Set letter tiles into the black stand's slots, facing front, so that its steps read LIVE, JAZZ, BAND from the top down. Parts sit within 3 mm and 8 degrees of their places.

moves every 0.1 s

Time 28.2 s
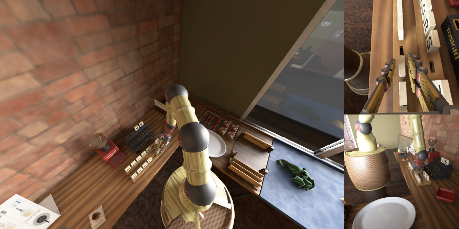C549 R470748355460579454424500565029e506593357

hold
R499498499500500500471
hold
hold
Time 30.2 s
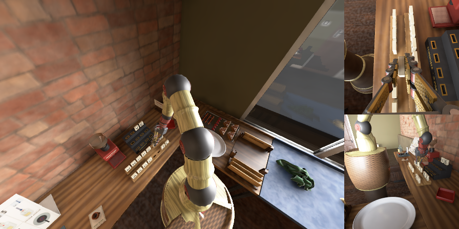C549 R461719360461580454424500565013e505573345

R458473522
R456478523499499500500
R456479523
R457479522500499501500
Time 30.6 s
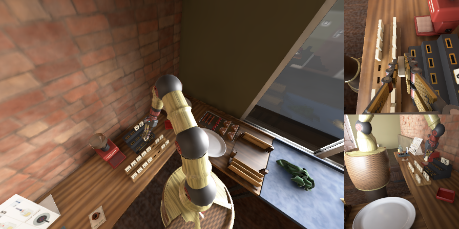C549 R443710370463580453423501563013e498572344

R457479522
R456482523
R455485524500500501500
R457489523500499501500
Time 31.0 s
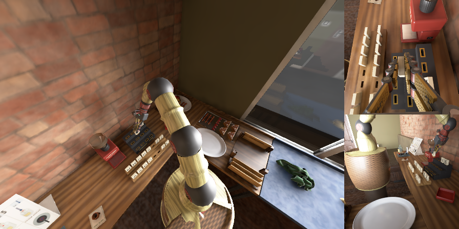C549 R423703380463580452422501562013e489576345

R459493522
R466497518
R475499513
R485499507501501501500
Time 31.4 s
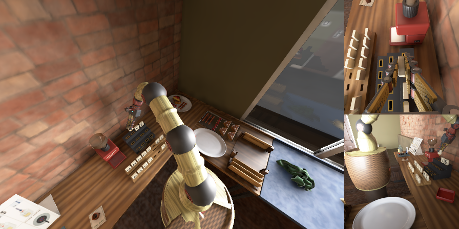C549 R410703387463580452421501562013e482584348

R495499502
hold
hold
hold
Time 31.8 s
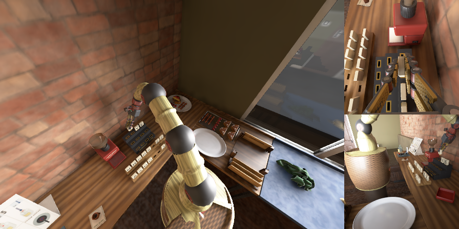C549 R409703388463580453422500562013e481585349

hold
hold
R502498501
hold
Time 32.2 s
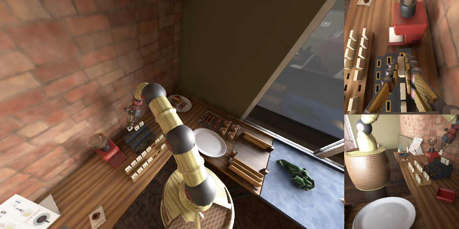C549 R409703388463580453422501562013e481585349

hold
hold
R501510500
R501522500499500501500
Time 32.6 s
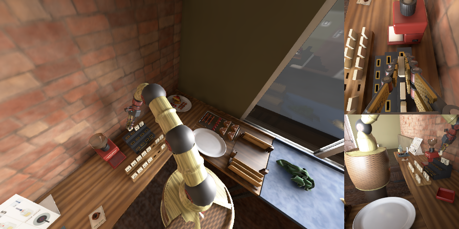C549 R409706388463580452422501562013e481586350

R502527499
R502522500
R502515499
R502509498
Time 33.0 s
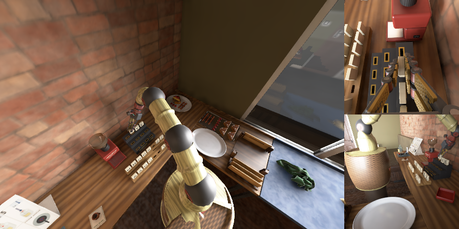C549 R410716388462579451422501562013e480593352

R501506499
R501506500
R501507500
R501507499
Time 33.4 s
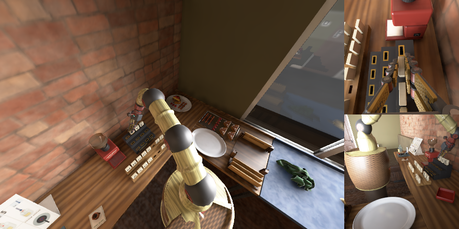C549 R410719388462579452422501562013e479596353

hold
hold
hold
hold
hold
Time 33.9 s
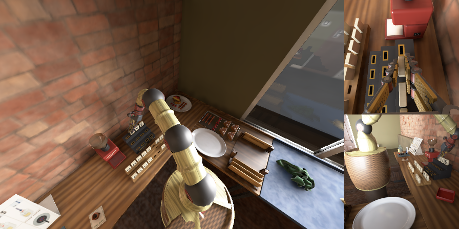C549 R409720388462579452422501562013e479596353

hold
hold
hold
hold
R501498499500500500516
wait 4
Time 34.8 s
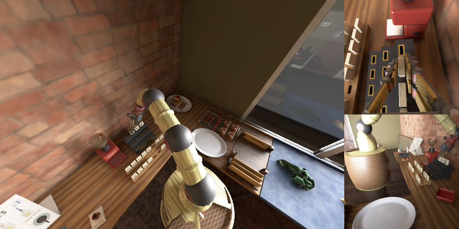C549 R409720388462579452422501562019e479596353

hold
hold
hold
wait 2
R502485499
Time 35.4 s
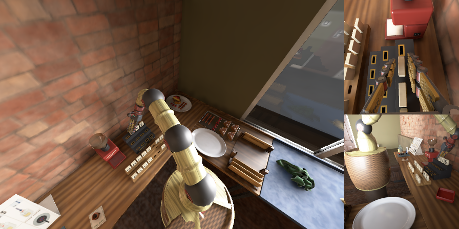C549 R409720388462579452422501562029e479596353

R503473499
R512466498
R525471496
R538485495
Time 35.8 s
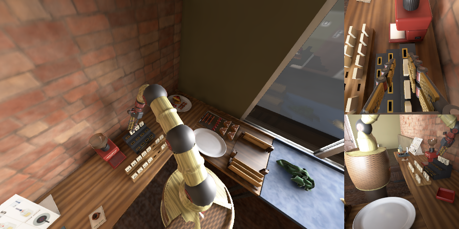C549 R415708387462579452422500562029e483586350

R547501494500500500500
R550512494
R550514494500501500500
R550516493
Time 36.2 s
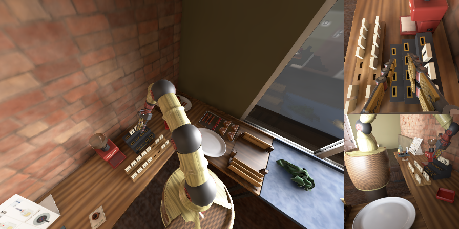C549 R434712385461579453423500563029e493582351

R549515493
R549515493500500499500
R549515492500501499500
R549516492500501500500
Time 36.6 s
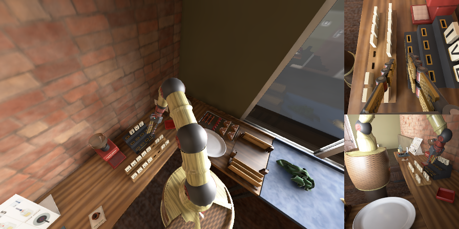C549 R455719382460579453423500564029e503581353

R549516493
R548516493
R547517493501501499500
R543518492
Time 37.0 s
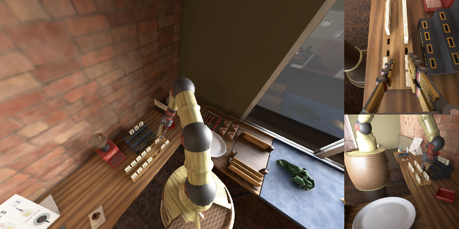C549 R475727380459579454424499565029e514584356

R539517493
R530516494
R520513496
R510507498
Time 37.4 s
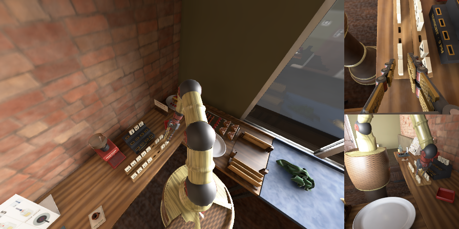C549 R488734378459579454425499566029e522588359

hold
hold
hold
hold
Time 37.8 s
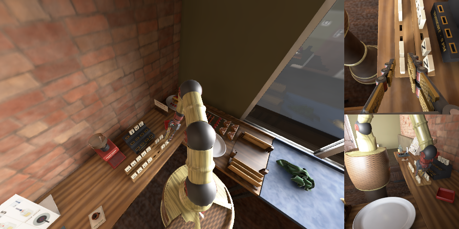C549 R490735378460579454424499565029e522588359

hold
R499498498
Re496502506
hold
hold
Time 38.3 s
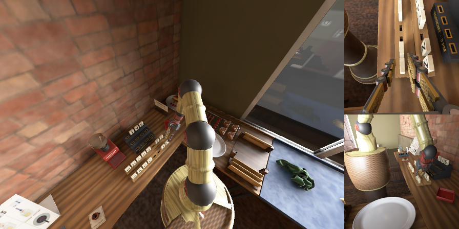C549 R489735378460579454424499565029e522588360

hold
R497508496
R495517493
R495523492
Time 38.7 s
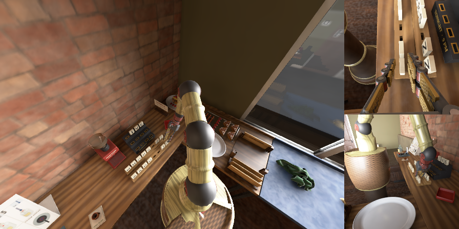C549 R488739377460579454424500565029e521590361

R496522495500500499500
R497518497
R499512498
R500505498
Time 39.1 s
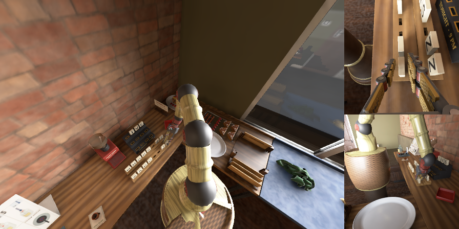C549 R487747375461579454424500565029e520597363

hold
hold
R500498499500500500471
hold
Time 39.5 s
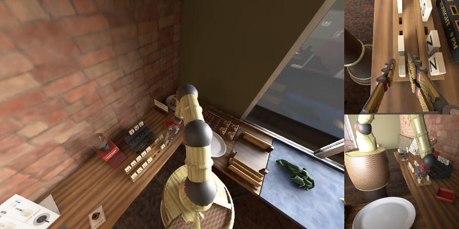C549 R487748376461579454424500565029e520597364

hold
hold
hold
hold
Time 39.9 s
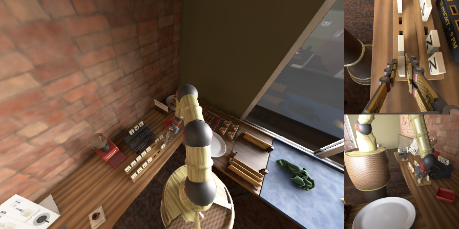C549 R487748376461579454424500565016e520597364

hold
hold
hold
hold
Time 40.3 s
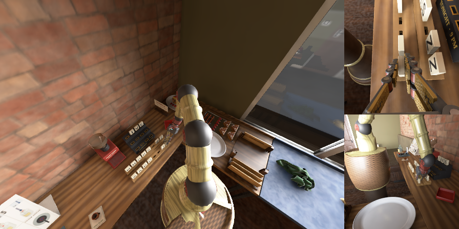C549 R487748376461579454424500565013e520597364

R500497498
R500491498
R499483499
R500472499
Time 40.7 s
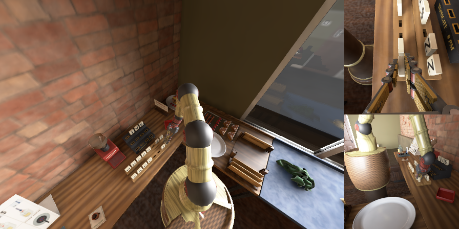C549 R487743375461580454424500565013e520595362

R499462498
R493454499
R483451499500499500500
R469457499
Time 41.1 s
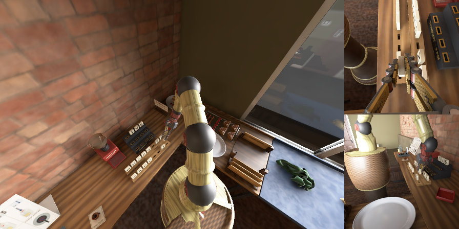C549 R482724376461580455424500565013e518580355

R457467500499499500500
R450476500
R447481500499499501500
R446483499
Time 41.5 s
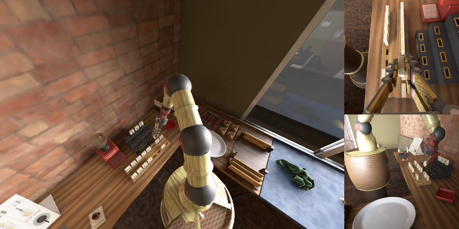C549 R461715376462580453423501564013e508575350

R447483500500499501500
R447483499
R446483500
R446483500500500501500
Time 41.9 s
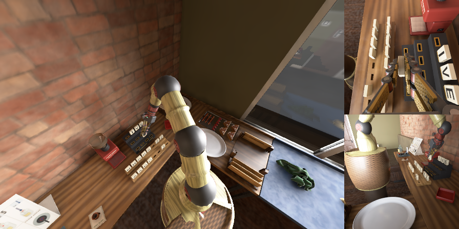C549 R438708377463580453422501563013e496574346

R446484500
R446486500500499501500
R447489501
R449493501
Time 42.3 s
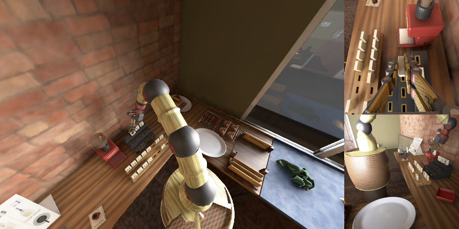C549 R415703377464580452421501561013e485577344

R454496500
R464499500
R475501500
R488500500
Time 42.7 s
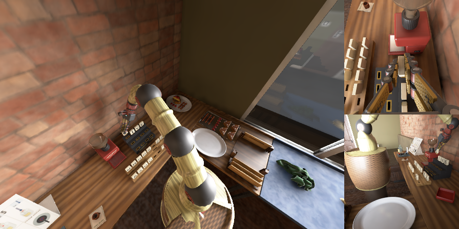C549 R401703377463580452421501562013e477583344

hold
hold
hold
hold
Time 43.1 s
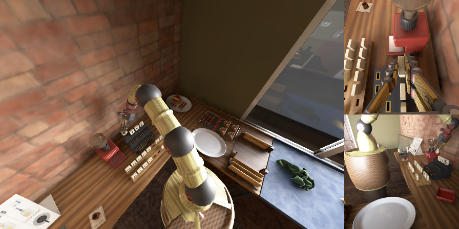C549 R400703377463579452422500562013e476583344

hold
R502499501
hold
hold
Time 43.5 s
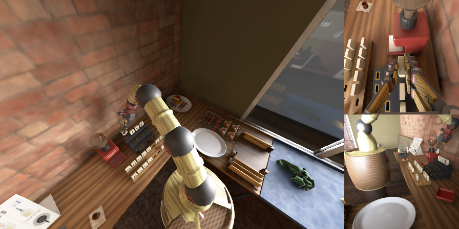C549 R401703377463579452421501562013e476583344

hold
R503510500
R504521501499500501500
R504526500
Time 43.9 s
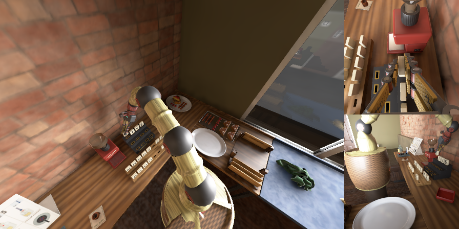C549 R401710378462579451421501562013e476586346

R502521501
R502515500
R502509499
R502506498
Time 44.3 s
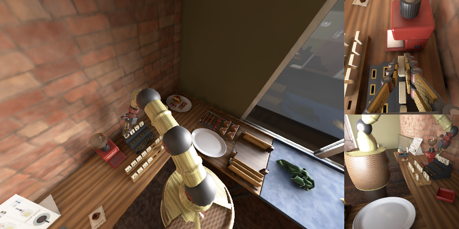C549 R401716378462579451421501562013e475591347

R502506499
R502506500
R502506500
R502504500
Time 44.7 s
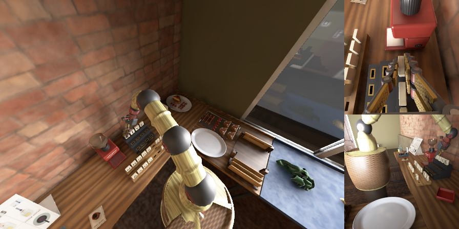C549 R401720378462579451421500562013e474593348

hold
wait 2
R502498500500500500516
hold
hold
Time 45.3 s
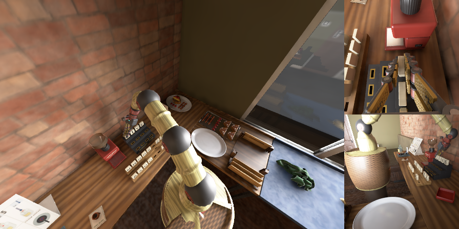C549 R401720378462578451421500562013e474594349

hold
hold
hold
hold
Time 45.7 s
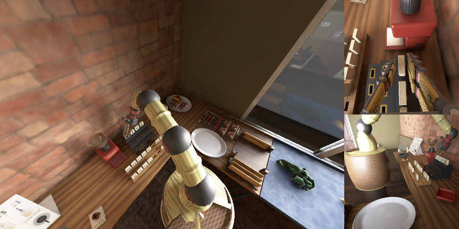C549 R401720378462579451421501562029e474594349

hold
hold
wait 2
R502497499
hold
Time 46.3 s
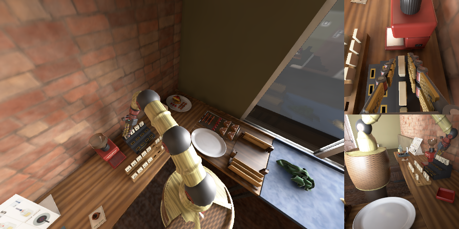C549 R401720378462579451421501562029e474594348

hold
R502498499
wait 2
R502485500
R504472500
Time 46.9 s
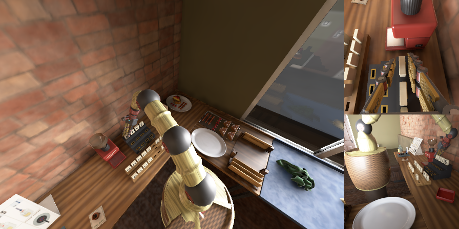C549 R402718377462579451421501562029e475592348

R514465502
R529471503
R542486506500501500500
R550503509
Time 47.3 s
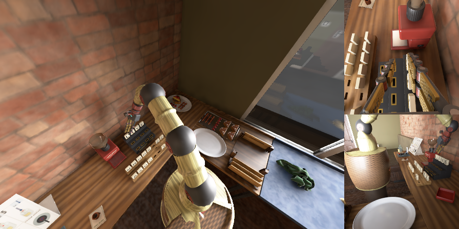C549 R412707380461579452422500563029e482582347

R552513509
R552515509500501500500
R551515508
R552515507500501499500
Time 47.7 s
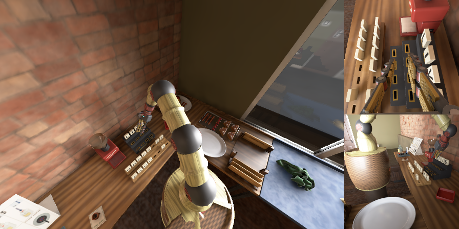C549 R433714383460579453423500564029e493582351

R552515506500501499500
R552515507
R551516507
R550517508500501500500
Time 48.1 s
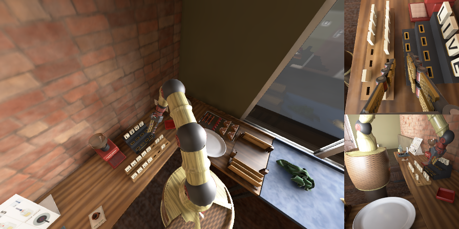C549 R455721387460579453424500565029e504585356

R547519507
R542519505
R532517503
R522513502
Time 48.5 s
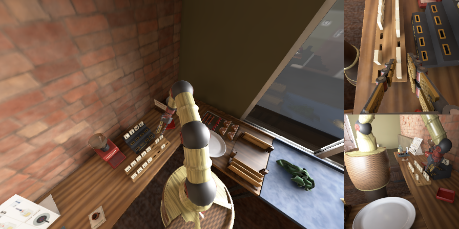C549 R473729389459578453425500566029e513590361

R510507501
hold
R500498498
R500498498
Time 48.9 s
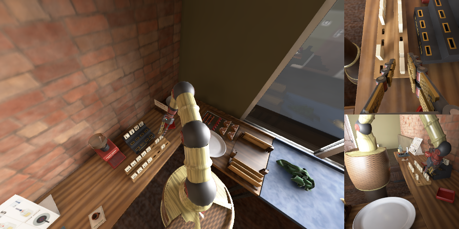C549 R476731390459578453425500566029e515592362

Re497500505
hold
R498503497
R495511494501500499500
